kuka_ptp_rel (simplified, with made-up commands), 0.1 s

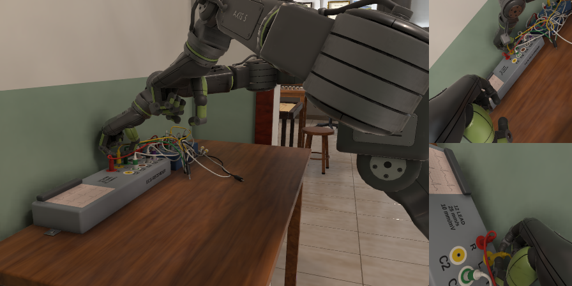R joints 85 -12 -93 41 63 -49 24, 639 153 73, 17 -9 -98, 79 61 8, 2, tips 18 33 107, 19 55 110, 6 46 62, -10 43 56, -22 42 51. L joints 79 93 -56 136 89 -73 30, 351 311 209, 0 0 -100, -96 27 0, 13, tips 18 -27 107, 18 -67 108, 6 -44 74, -10 -40 66, -21 -39 60. Torso joints 334. Base. Camera 33 881 333, 40 -89 -23, -91 -41 1

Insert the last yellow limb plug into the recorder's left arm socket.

R: PTP_REL {A1 -0.01, A2 -0.02, A3 0.01, A4 -0.06, A5 0.02, A6 0.01, A7 -0.05}
R: GRIP(0.0)
L: GRIP(13.2)
